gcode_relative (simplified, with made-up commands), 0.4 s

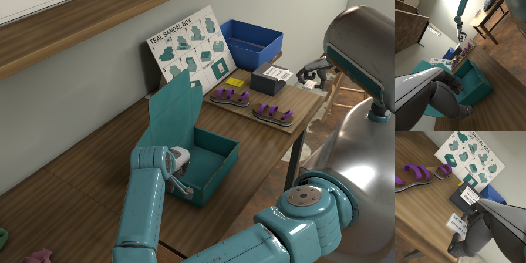R 444 -564 68, 0 0 -100, 99 12 0, 21, tips 17 22 106, 17 71 107, 6 45 64. L 408 212 172, 20 -8 -98, -32 93 -15, 40, tips 15 -19 125, 21 -74 126, 4 -74 125. Base. Camera -76 663 853, 53 -58 -62, -74 -67 -1

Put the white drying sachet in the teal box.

T1 G91 G1 X1.7 Y21.3 Z70.3 A-0.1 B-0.1 C3.0 S5.5
T2 G91 G1 X0.0 Y0.0 Z0.0 A0.0 B0.0 C0.0 S39.9
